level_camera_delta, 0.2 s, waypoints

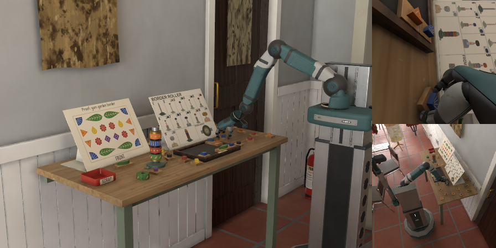R 214 659 2528, 0 88 48, -100 -1 2, 24, tips 15 20 124, 15 74 125, 7 44 68. Base. Camera 674, 0 23 97, 100 0 0

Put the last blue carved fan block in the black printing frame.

R499499501477524503485t500507499i500493499m500500497 B500500500
